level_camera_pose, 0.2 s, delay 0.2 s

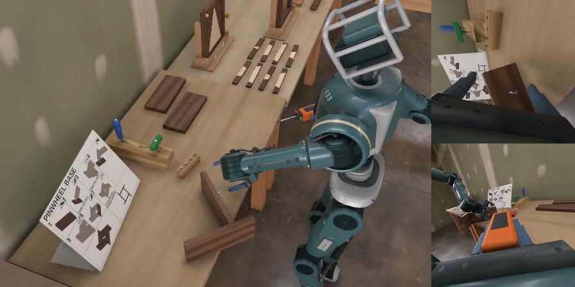R 366 1263 1429, -93 1 -36, -36 0 93, 42. L 9 1346 1160, -85 52 4, 47 80 -39, 110. Base. Camera 2240, -1 71 71, 100 2 0
R591816607407501464464500593042 L502837540415552504547580461110 B500500500

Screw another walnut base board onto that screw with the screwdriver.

R591816607407501464464500593032 L495831546419559503559580490110
